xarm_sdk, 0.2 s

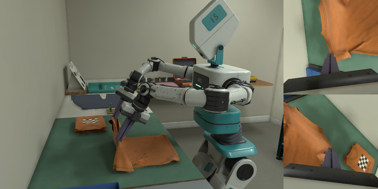R 606 -90 953, 49 10 -87, 57 -79 23, 3. L 604 197 953, 49 -9 -87, -87 -11 -48, 3. Base. Camera 677 1196 1416, -17 -95 -25, -99 17 1
right.set_servo_cartesian([606.2, -90.4, 953.3, 165.4, -26.2, 42.4])
right.set_gripper_position(17)
left.set_servo_cartesian([604.4, 196.9, 952.9, -151.3, -7.7, -86.9])
left.set_gripper_position(19)
base.move(0.0, 0.0, 0.0)

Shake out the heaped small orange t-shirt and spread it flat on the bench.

right.set_servo_cartesian([627.9, -89.6, 931.2, 164.5, -27.1, 41.3])
right.set_gripper_position(0)
left.set_servo_cartesian([626.1, 197.4, 930.8, -149.9, -7.1, -86.5])
left.set_gripper_position(35)
base.move(0.1, 0.0, 0.0)
